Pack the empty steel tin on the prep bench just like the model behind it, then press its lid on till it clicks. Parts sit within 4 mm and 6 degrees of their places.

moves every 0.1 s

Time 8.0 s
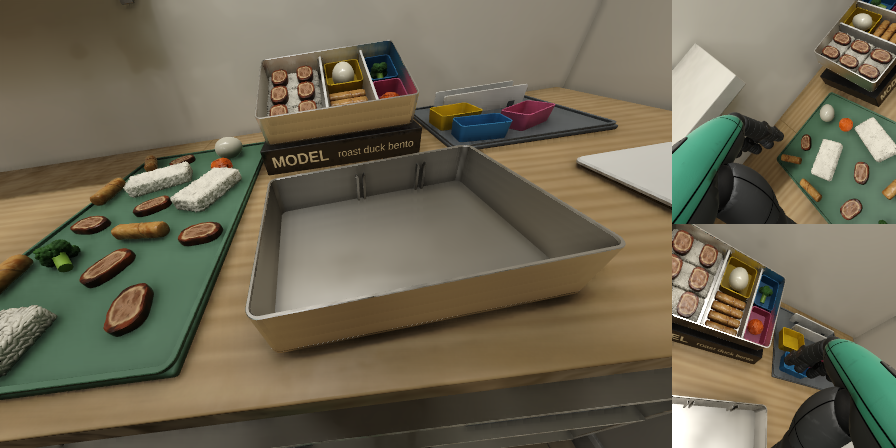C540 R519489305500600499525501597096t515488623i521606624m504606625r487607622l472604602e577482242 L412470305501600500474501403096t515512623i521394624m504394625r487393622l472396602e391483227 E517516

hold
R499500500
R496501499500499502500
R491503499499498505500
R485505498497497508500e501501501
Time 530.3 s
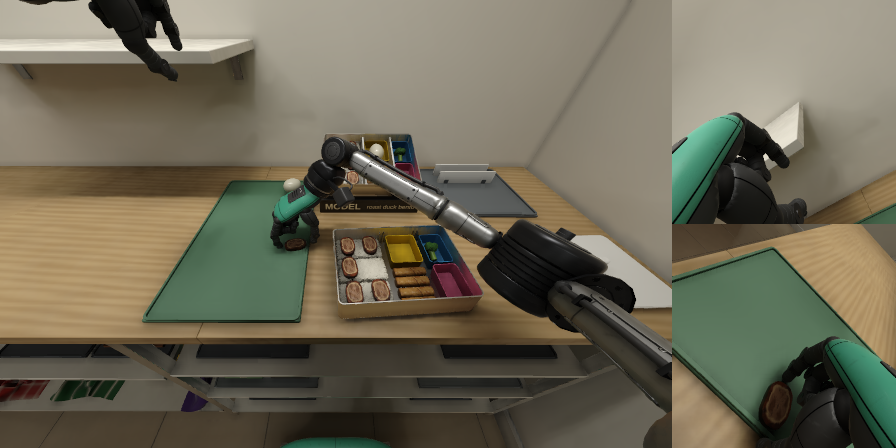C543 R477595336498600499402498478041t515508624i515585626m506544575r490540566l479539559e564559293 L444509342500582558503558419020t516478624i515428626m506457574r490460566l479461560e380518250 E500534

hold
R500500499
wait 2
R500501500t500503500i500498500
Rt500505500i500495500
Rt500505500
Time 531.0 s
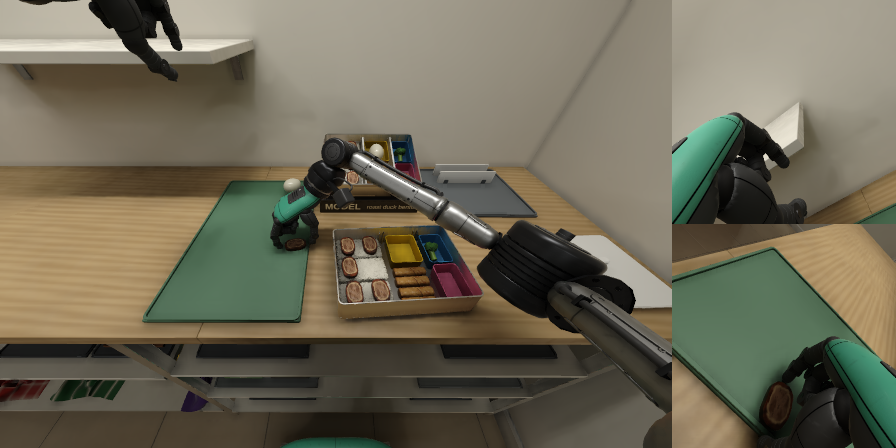C542 R477595336498600499403498478038t515511624i515584625m506544575r490540566l479539559e564559293 L444509342500582558503558419020t516478624i515428626m506457574r490460566l479461560e380518250 E500534

Rt500504500
Rt500504500i500495500
Rt500499500
hold
Ri500495500
hold
hold
Ri500495500
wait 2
Ri501495500
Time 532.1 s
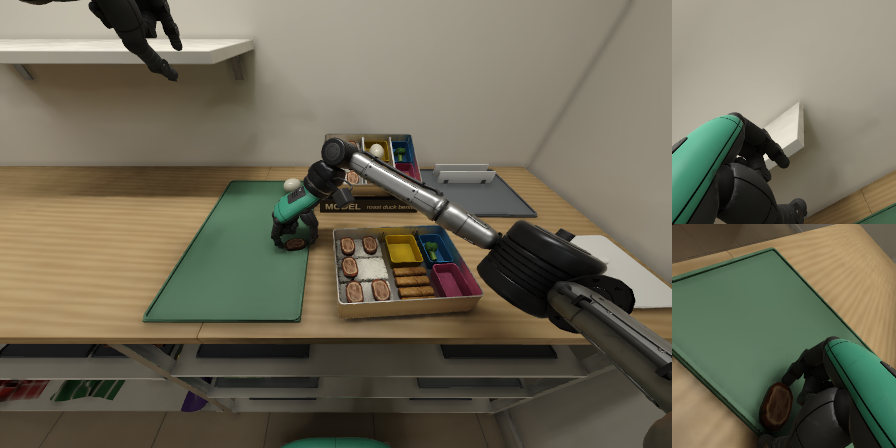C542 R477595336498600499403497478036t515511624i515580626m506544575r490540566l479539559e564559293 L444509342500582558503558419020t516478624i515428626m506457574r490460566l479461560e380518250 E500534

Ri501495500
hold
Ri500495500
Ri500495500
Ri500495500
Ri501494500
hold
Ri501493499
hold
Rt500502500i500497499
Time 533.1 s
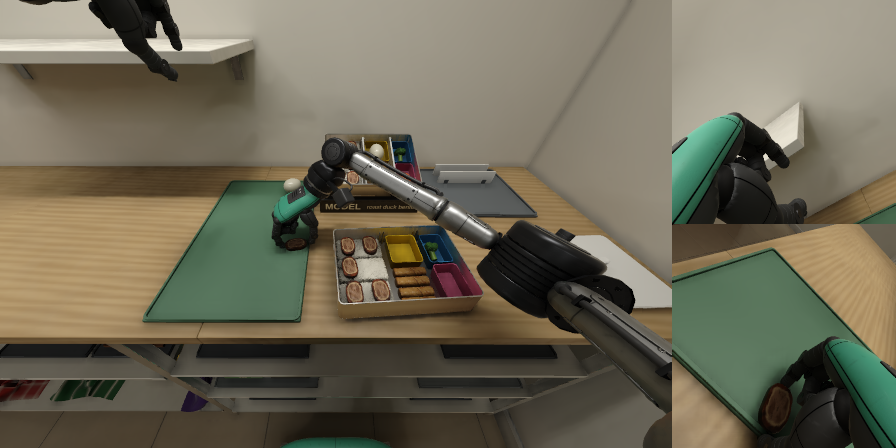C542 R477595336498600499403497478034t515511624i515577626m506544574r490540566l479539559e564559293 L444509342500582558503558419020t516478624i515428626m506457574r490460566l479461560e380518250 E500534

Rt500503500i500497500m500500499r500500499l500500499
Rm500500498r500500498
Rt500502500m500500497l500500498
Rt500501500r500500498
hold
R501500501
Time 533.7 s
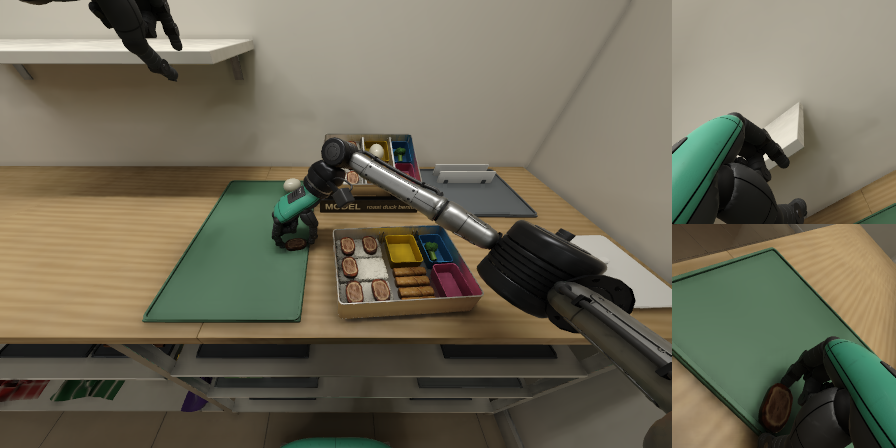C542 R477595336498600499403497478033t515513624i515578626m506544572r490540564l479539557e564559293 L444509342500582558503558419020t516478624i515428626m506457574r490460566l479461560e380518250 E500534

R501495501
R501488500
R501479500500500499500t500501500
R500474500t500502500i501496499e499484505
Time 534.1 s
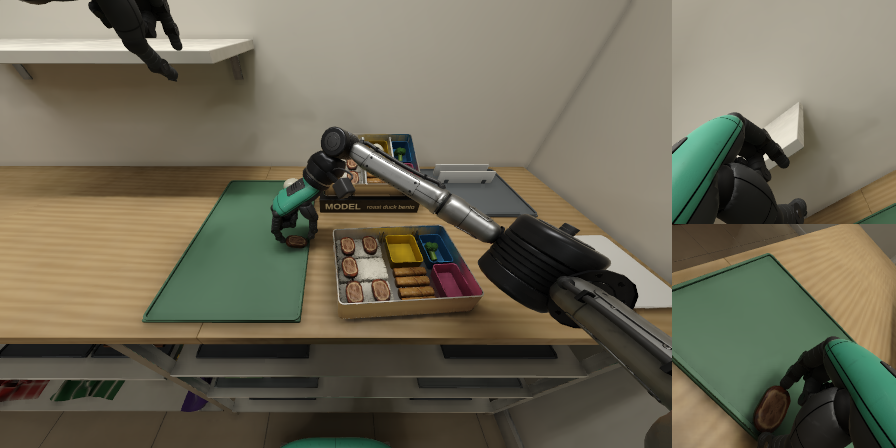C543 R477589336499600499402498478031t515513624i515575626m506544571r490540563l479539557e564557293 L444509342500582558503558419020t516478624i515428626m506457574r490460566l479461560e380518249 E500534

R499476500500500499500t500503500
Ri500498500
Rt500501500i500501500m500500503r500500503l500500502
Rt500505500i500497500
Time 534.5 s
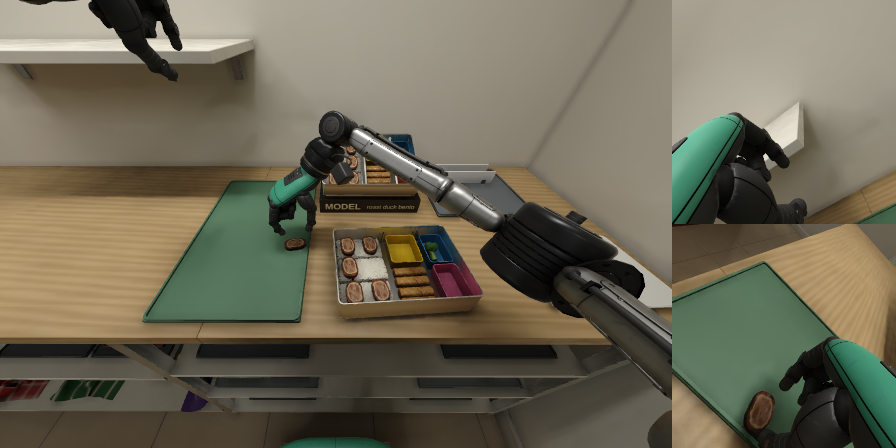C543 R477585336500600499403499478028t515516624i515573625m506544573r490540565l479539558e563553294 L444509342500582558503558419020t516478624i515428626m506457574r490460566l479461560e380518250 E500534

Ri500496500
Rt500505500
Rt500505500i500496500
R500499500t500504500i500496500
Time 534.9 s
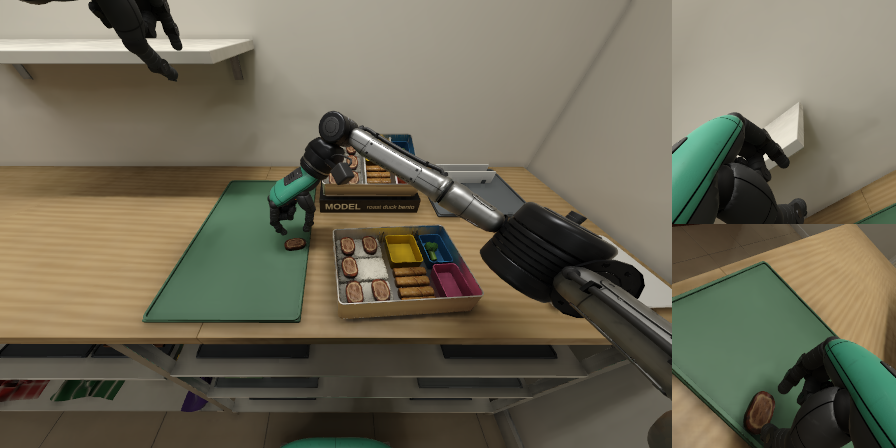C543 R477585336499600499403499478019t515522624i516568625m506544574r490540566l478539559e563553294 L444509342500582558503558419020t516478624i515428626m506457574r490460566l479461560e380518250 E500534

Rt499504500i499496500
R500496500t499504500i499496500
R500492499t500505500i500496500
R500488499t500505500i500495500
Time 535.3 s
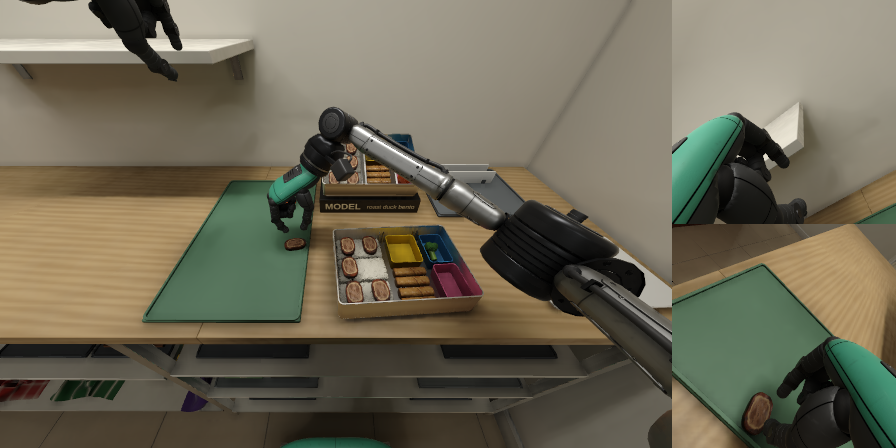C543 R477583336499600499403499478012t515527624i515564625m506544574r490540566l478539559e563553294 L444509342500582558503558419020t516478624i515428626m506457574r490460566l479461560e380518250 E500534

R500486500t500499500i500504500
R498490500t500491500i500511500
R496496500500501500500t500485500i500517500
Rt500483500i500518500
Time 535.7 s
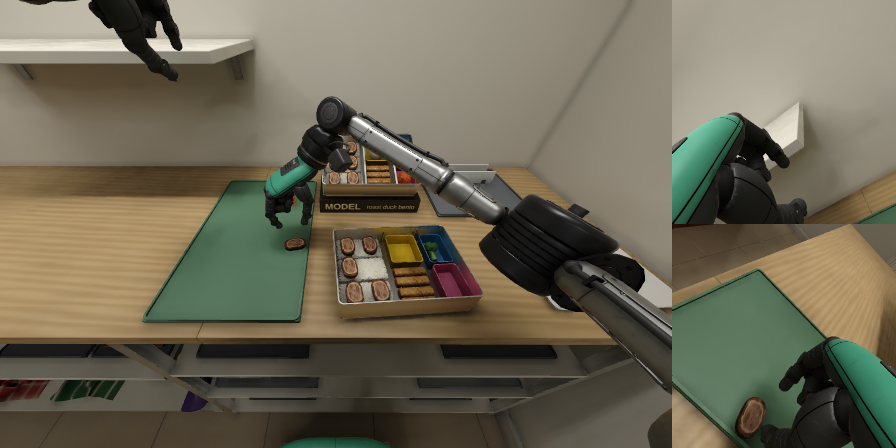C543 R476580336499600499402499478027t515518625i515576625m506544574r490540566l478539559e562551295 L444509342500582558503558419020t516478624i515428626m506457574r490460566l479461560e380518250 E500534

hold
hold
hold
hold
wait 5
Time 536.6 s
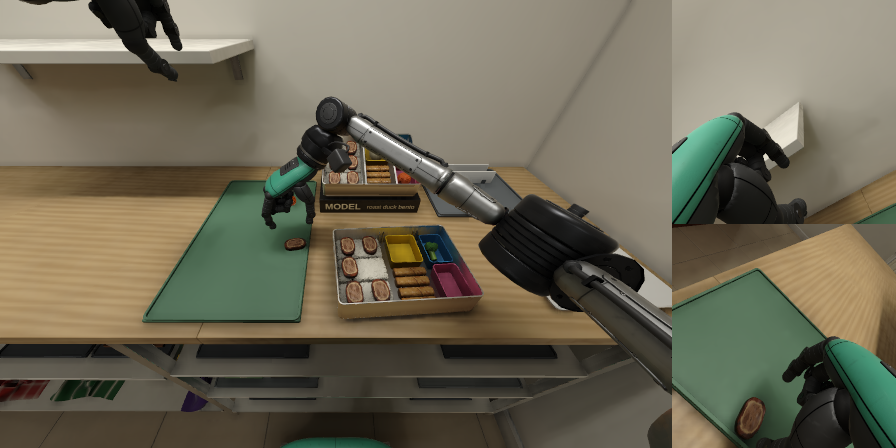C543 R476580336499600499402499479041t515509625i515585625m506544574r490540566l478539559e562551295 L444509342500582558503558419020t516478624i515428626m506457574r490460566l479461560e380518250 E500534

R502506500500500501500
R504513500500501502500
R504519500
R502522500
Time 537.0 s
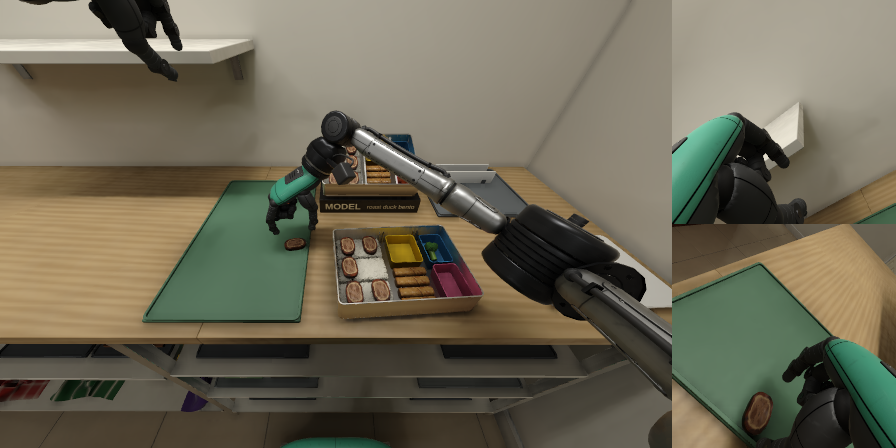C543 R477585336498600499402497480041t515509625i515585625m506544574r490540566l478539559e564554294 L444509342500582558503558419020t516478624i515428626m506457574r490460566l479461560e380518250 E500534

R500524500
R499523500
R499519500
R500513500
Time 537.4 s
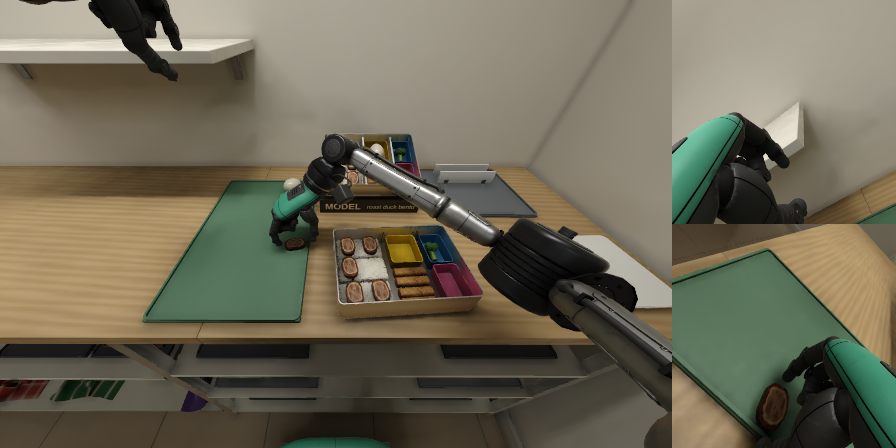C543 R477594336498600499402497479041t515509625i515585625m506544574r490540566l478539559e564558293 L444509342500582558503558419020t516478624i515428626m506457574r490460566l479461560e380518250 E500534

R501507500
hold
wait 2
Rt500506500i500495500
hold
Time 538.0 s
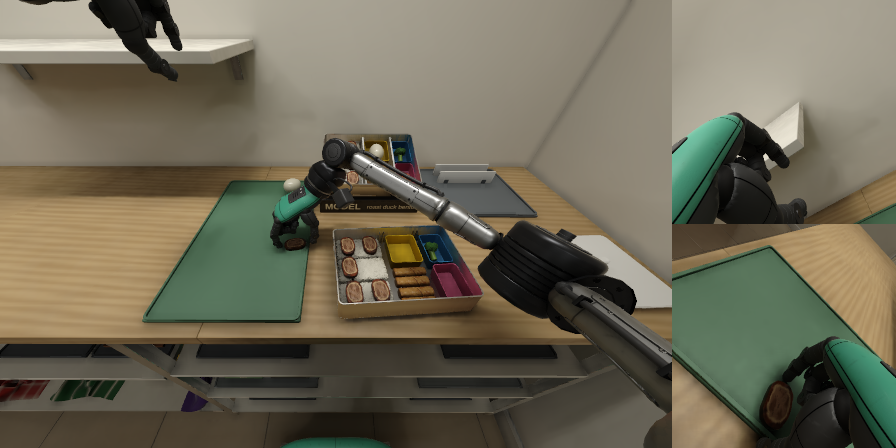C543 R477595337497600499402497480040t515509625i515585625m506544574r490540566l478539559e564559292 L444509342500582558503558419020t516478624i515428626m506457574r490460566l479461560e380518250 E500534

Rt500506500i500495500
Rt500499500i500495500
Ri500495500
Ri500495500
Ri500495500
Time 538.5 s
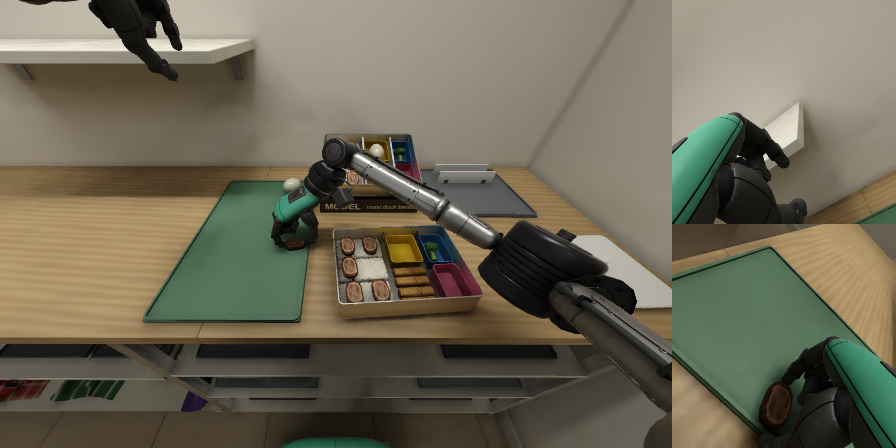C542 R477595337497600499402497480036t515511625i515580625m506544574r490540566l478539559e564559293 L444509342500582558503558419020t516478624i515428626m506457574r490460566l479461560e380518250 E500534

Ri500495500
Ri500495500
Ri500495500
Rt500502500i500498500m500500499r500500499
Rm500500498r500500498l501500499
Ri501497500
Rt500502500m500500498r500500498l500500498
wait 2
R500495500
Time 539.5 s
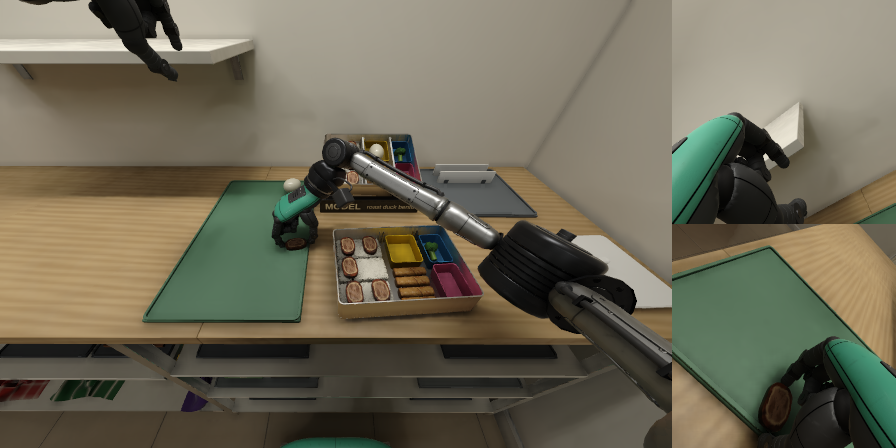C542 R477595337497600499402497480034t515512625i515579626m506544572r490540564l478539557e564559293 L444509342500582558503558419020t516478624i515428626m506457574r490460566l479461560e380518250 E500534

R500488500500500499500
R500478500
R500473499500500499500t500502500i500497500e500484505
R499476499t500503500i500497500
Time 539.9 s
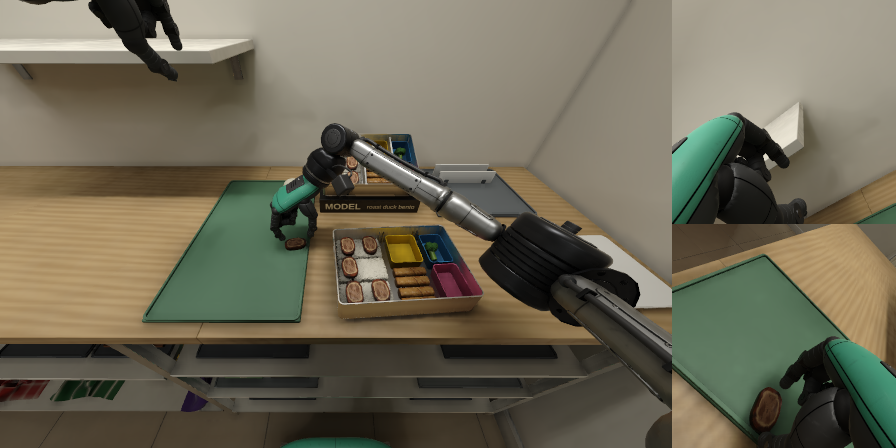C543 R477587336498600499402498480031t515514625i515575626m506544572r490540564l478539557e564555294 L444509342500582558503558419020t516478624i515428626m506457574r490460566l479461560e380518249 E500534

R500487499
R500497500t500503500i500497500m500500503r500500502l500500502
Rt500505500i500494500
R500500500t500505500
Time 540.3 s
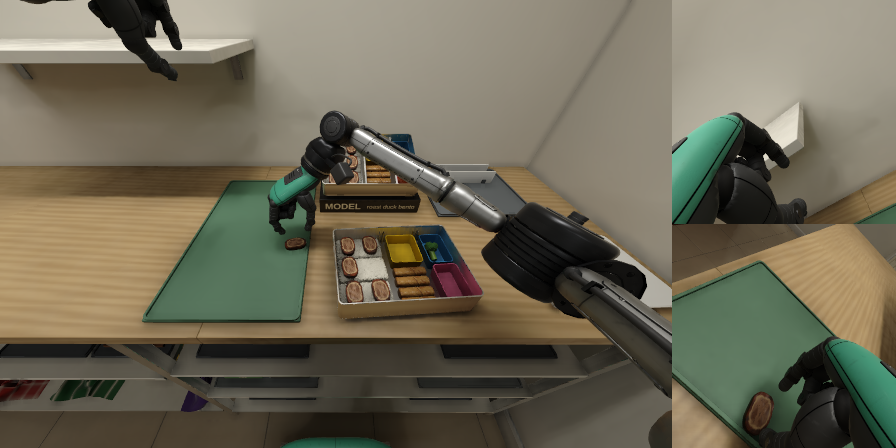C543 R477584336499600499402499480025t515518625i515572626m506544574r491540565l478539559e564553294 L444509342500582558503558419020t516478624i515428626m506457574r490460566l479461560e380518250 E500534

Rt500505500i500494500
Rt500505500i500494500
Rt500505500i500494500
Rt500505500i500494500
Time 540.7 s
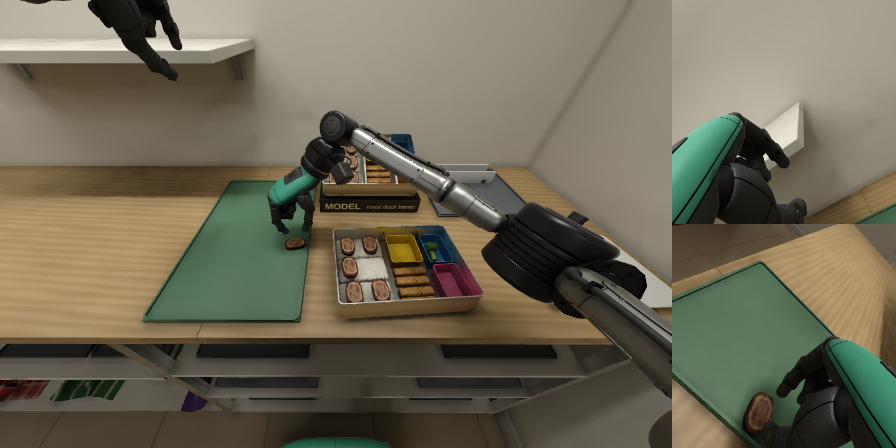C543 R477584336499600499402499480015t515524625i516564626m506544574r490540566l478539559e564553294 L444509342500582558503558419020t516478624i515428626m506457574r490460566l479461560e380518250 E500534

Rt500505500i500494500
R500498500t500506500i501494500
R500495500t500506500i501493500
R500490500t500506500i501493500
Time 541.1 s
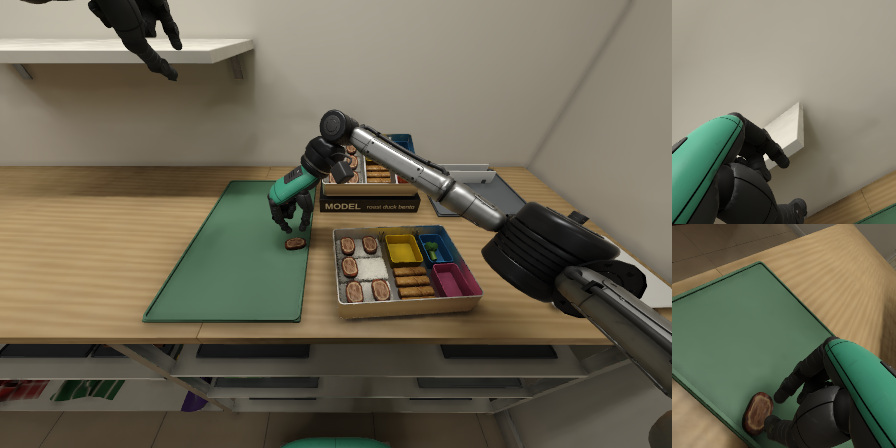C543 R477584336499600499402499480005t515530625i516557626m506544574r490540566l478539559e564553294 L444509342500582558503558419020t516478624i515428626m506457574r490460566l479461560e380518250 E500534

R500487500t500506499i501494499
R499487500500499500500t500498500i499508499
R498493500500498500500t500491500i498519501
R497498500500497500500t499485500i498522500
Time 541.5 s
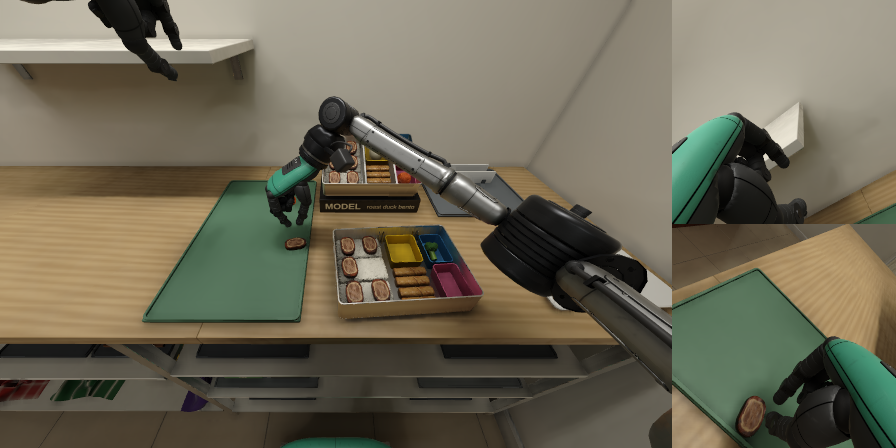C543 R477579337499600499402499478007t515531625i516561626m506544575r490540566l478539559e563551295 L444509342500582558503558419020t516478624i515428626m506457574r490460566l479461560e380518250 E500534

Rt500482500i499520500
Rt500482500i500517499
hold
hold
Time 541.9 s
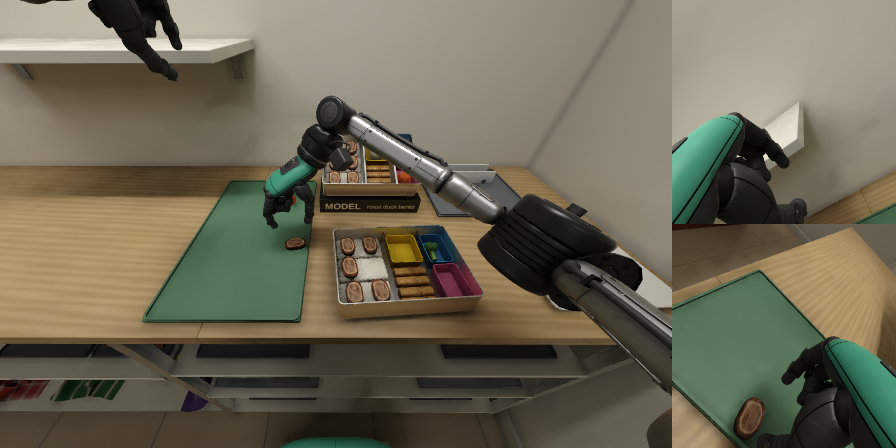C543 R476579337499600499403499476039t515510625i515584626m506544575r490540566l478539559e562551295 L444509342500582558503558419020t516478624i515428626m506457574r490460566l479461560e380518250 E500534

hold
hold
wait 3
R502506499
R504513499500501501500
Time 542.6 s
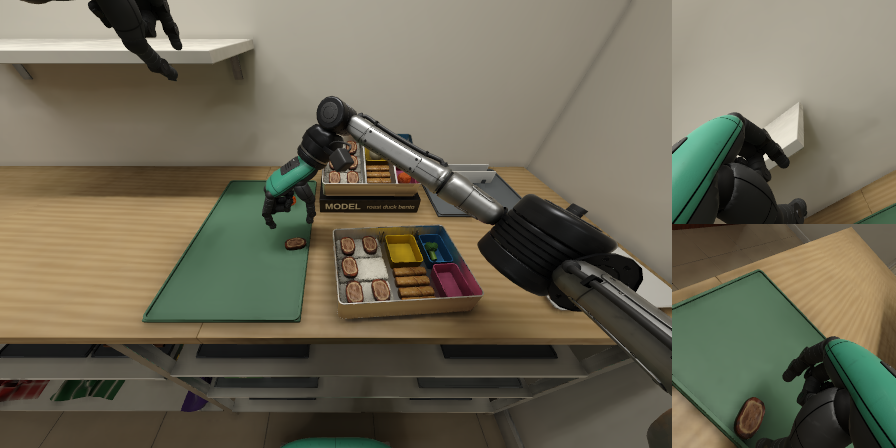C543 R476580337499600499403499477042t515508625i515586625m506544575r490540566l478539559e562551295 L444509342500582558503558419020t516478624i515428626m506457574r490460566l479461560e380518250 E500534

R504519500
R502522500500501500500
R500524500
R500524499
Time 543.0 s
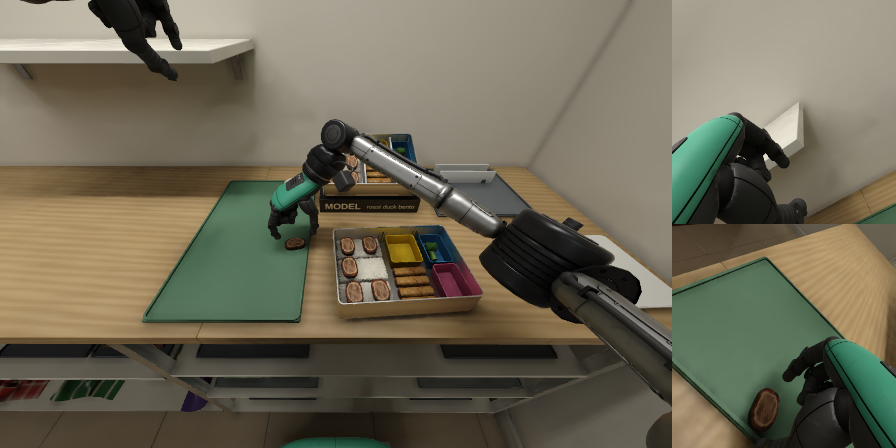C543 R477589337498600499402498478042t515508625i515586625m506544575r490540566l478539559e563556293 L444509342500582558503558419020t516478624i515428626m506457574r490460566l479461560e380518250 E500534

R500519499
R500513500
R500506500
hold
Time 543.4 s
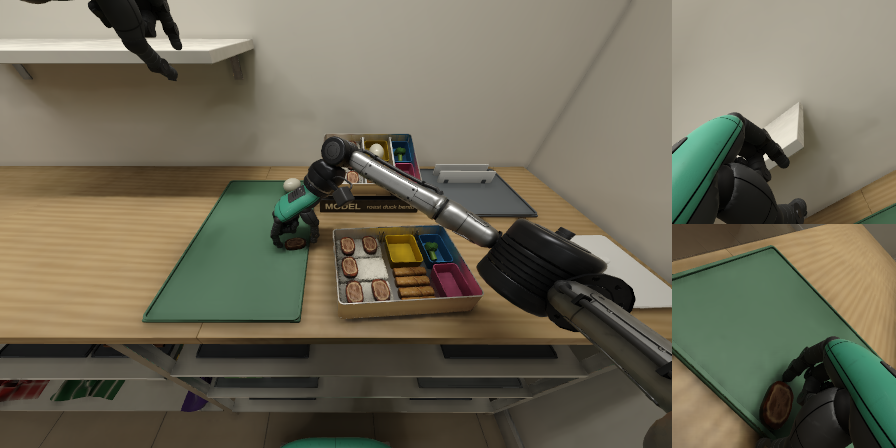C543 R477595337498600499402498478042t515508625i515585625m506544575r490540566l478539559e563559293 L444509342500582558503558419020t516478624i515428626m506457574r490460566l479461560e380518250 E500534

hold
Rt500505500i500495500
hold
Rt500505500i500495500
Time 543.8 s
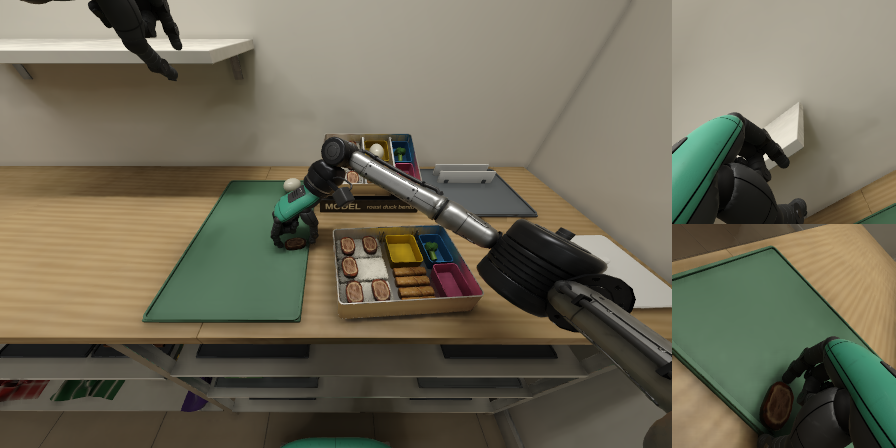C543 R477595336498600499402498478036t515512625i515583625m506544575r490540566l478539559e564559293 L444509342500582558503558419020t516478624i515428626m506457574r490460566l479461560e380518250 E500534

Rt500504500i500495500
Ri500495500
Rt500498500i500495500
Ri500495500
Ri500495500
Rt500502500i501498500m500499499
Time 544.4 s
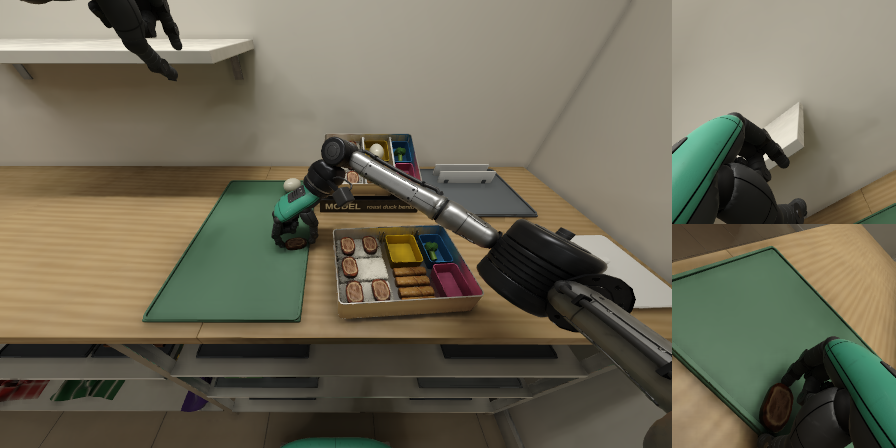C543 R477595336498600499402498478035t515511625i514579626m506544575r490540566l478539559e564559293 L444509342500582558503558419020t516478624i515428626m506457574r490460566l479461560e380518250 E500534

Rm500499498r500500499l501500499
Rt500503500i501498500
Rm500500498r500500498
Rl500500499
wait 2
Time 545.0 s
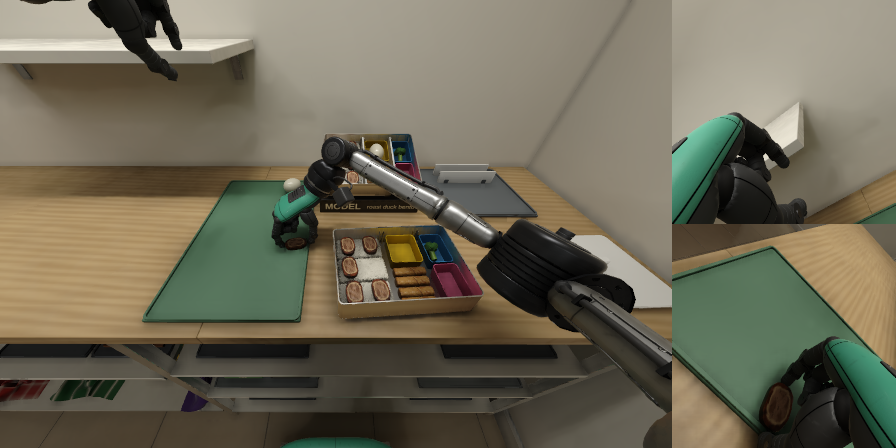C543 R477595337498600499402498478033t515513625i515579626m506543572r491540564l479539558e564559293 L444509342500582558503558419020t516478624i515428626m506457574r490460566l479461560e380518250 E500534

R501495500
R501488500
R500478500m500500499
R500473500500500499500t500502500i500497500e499484505
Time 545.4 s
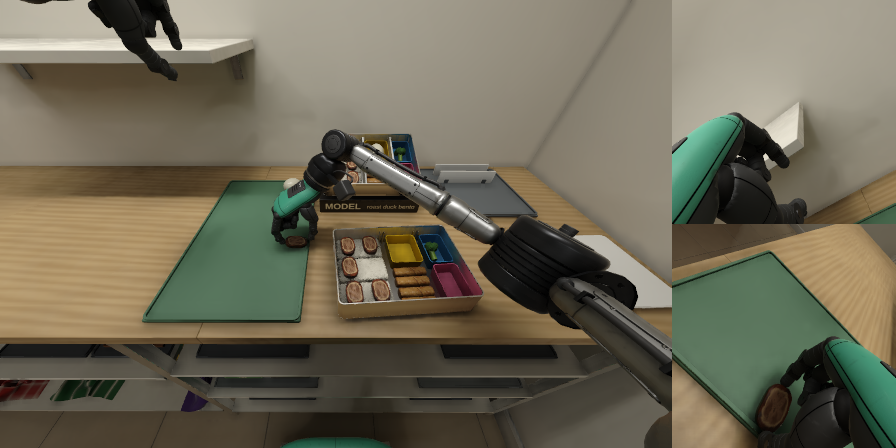C543 R477590336498600499402498478031t515514625i515578626m506543572r491540564l479539558e564557293 L444509342500582558503558419020t516478624i515428626m506457574r490460566l479461560e380518249 E500534

R499476500
R500488500t500502500i500498500
Rt500503500i500497500m500500503r500500502l500500502
R500499500t500505500i500495500
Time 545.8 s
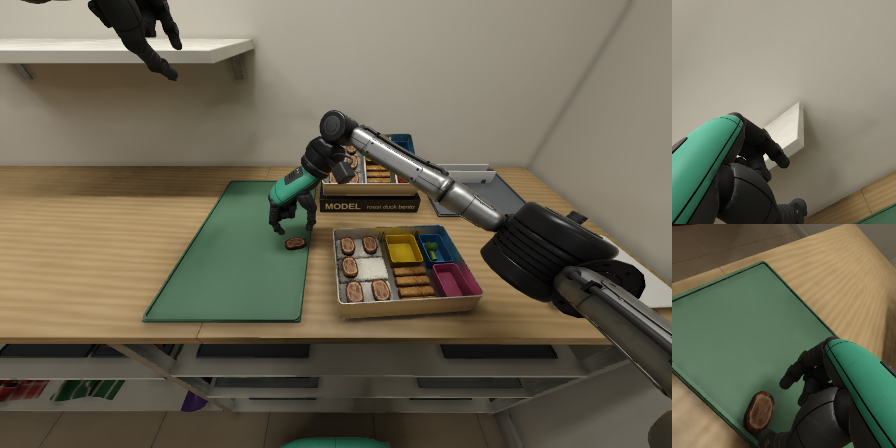C543 R477584337499600499402499478028t515516625i515575626m506543571r491540564l479539558e563553294 L444509342500582558503558419020t516478624i515428626m506457574r490460566l479461560e380518250 E500534

R500500500t500505500i500495500
Rt500505500i500495500
Rt500505500i500494500
Rt499505500i499494500
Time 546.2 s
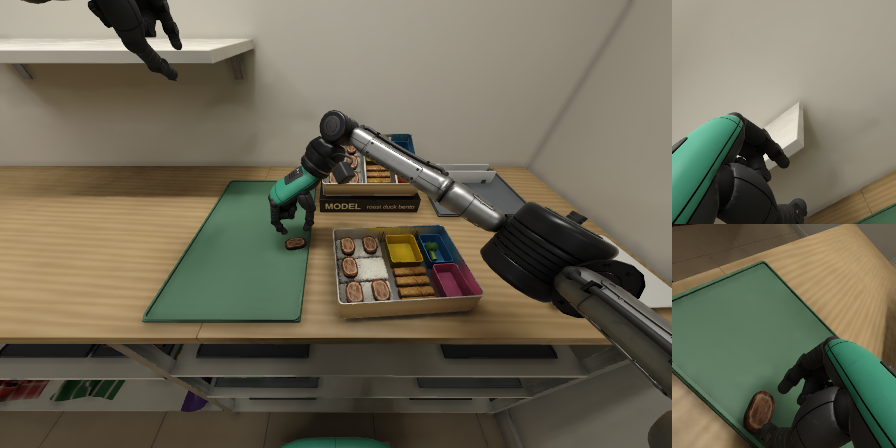C543 R477584337499600499402499478019t516522625i516569626m506543574r491540566l479539559e563553294 L444509342500582558503558419020t516478624i515428626m506457574r490460566l479461560e380518250 E500534

Rt500505500i500494500
R500496500t500505500i500494500
R500493499t500506500i501494500
R500488499t500506500i501494500
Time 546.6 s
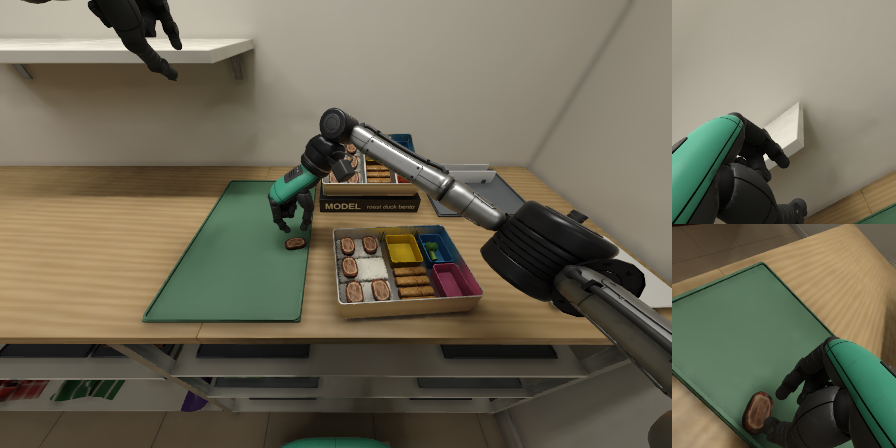C543 R477583336499600499402499478009t515528625i516561626m506543574r491540566l479539559e563553294 L444509342500582558503558419020t516478624i515428626m506457574r490460566l479461560e380518250 E500534

R500486500t500501500i500500499
R498489500t500493500i499510500
R497496500500499500500t500487500i499517500
R497499500t500483499i499520500
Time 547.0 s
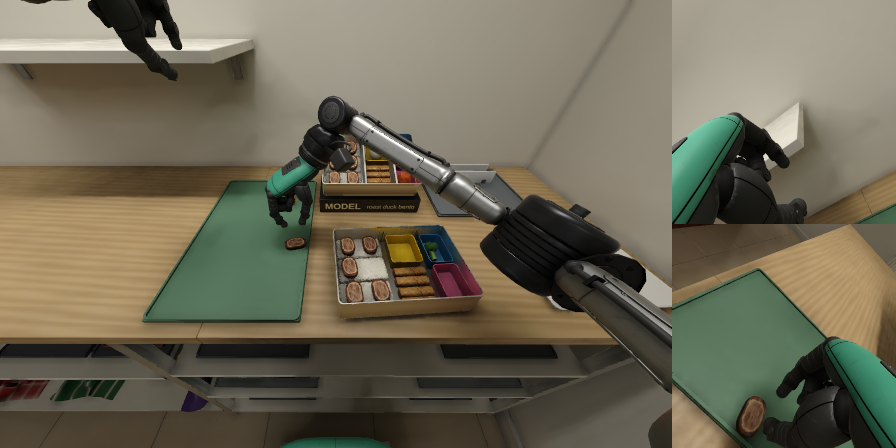C543 R477579337499600499403499478016t515525625i515568626m506543574r491540566l479539559e562551295 L444509342500582558503558419020t516478624i515428626m506457574r490460566l479461560e380518250 E500534

R498499500500499500500t500483500i500517500
hold
Rt500494500
R501500500
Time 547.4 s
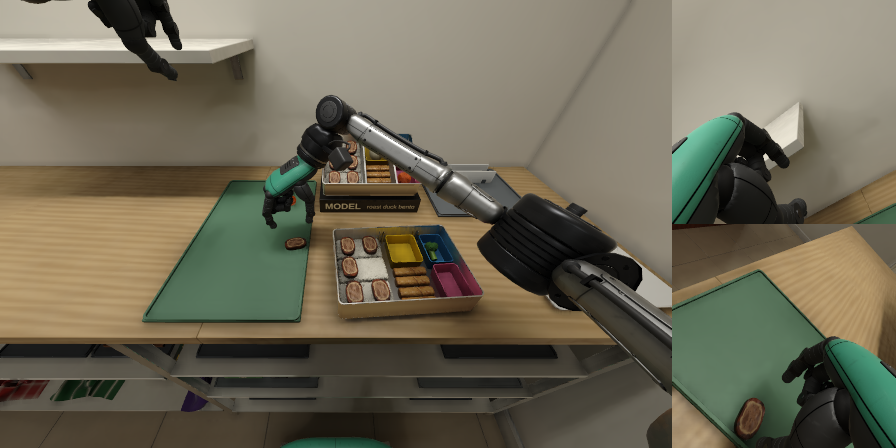C543 R476579337499600499403499477040t515509625i515584626m506543574r491540566l479539559e562551295 L444509342500582558503558419020t516478624i515428626m506457574r490460566l479461560e380518250 E500534

hold
hold
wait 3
R502506500
R503513500500501501500
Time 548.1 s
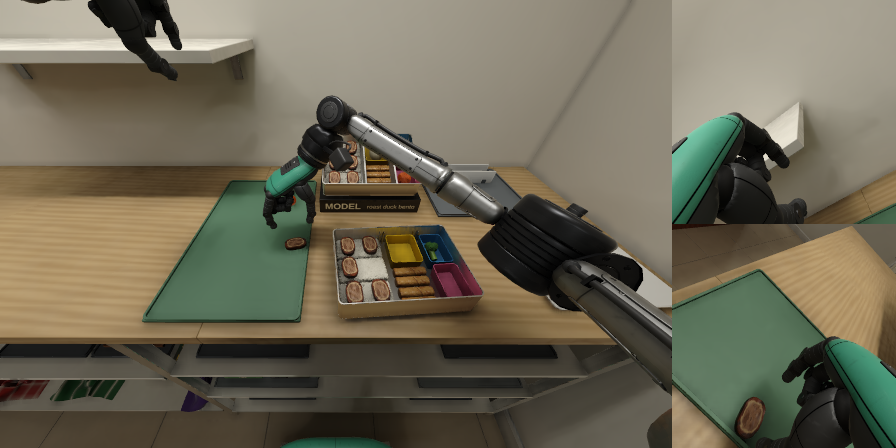C543 R476580337499600499403499477041t515509624i515585626m506543574r491540566l479539559e562551295 L444509342500582558503558419020t516478624i515428626m506457574r490460566l479461560e380518250 E500534

R503520500
R502522499500500501500
R500524499
R500523500
